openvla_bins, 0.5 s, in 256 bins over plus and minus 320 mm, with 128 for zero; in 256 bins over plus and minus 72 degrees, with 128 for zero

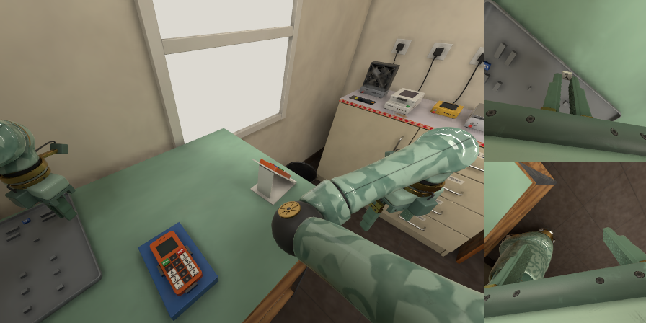R 354 142 479, 0 77 63, 97 -15 18, 110. L -427 125 474, -1 77 64, 96 18 -21, 13. Base. Camera 461, 0 -77 -63

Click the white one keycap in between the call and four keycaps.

128 128 128 128 128 128 255 181 142 111 128 89 96 0 128 128 128
